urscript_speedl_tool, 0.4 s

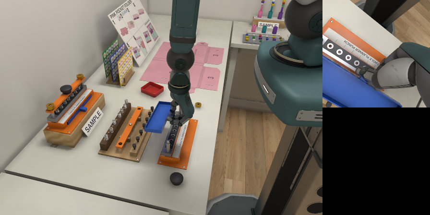R 28 560 676, -55 80 23, 74 60 -30, 0, tips 47 48 119, 20 45 120, 5 42 113. Base. Camera 1486, 0 60 80, 100 0 0

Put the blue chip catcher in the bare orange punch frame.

speedl(in_tool([0.000, 0.000, 0.000, 0.00, 0.00, 0.00]), a=5)
rq_move(255)
set_thumb([0.000, 0.000, 0.000])
set_index([0.000, 0.000, 0.000])
set_middle([0.000, 0.000, 0.000])
set_base([-0.185, 0.000, -0.001])
